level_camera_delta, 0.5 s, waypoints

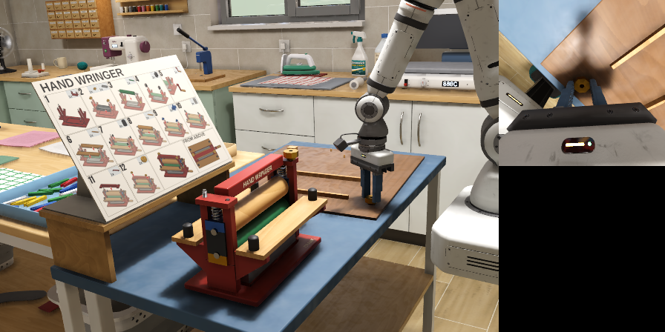R 271 496 1265, -1 100 0, -44 0 90, 31. Base. Camera 528, -2 30 95, 100 6 0

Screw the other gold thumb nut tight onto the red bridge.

R487447478500496500494 B500500500
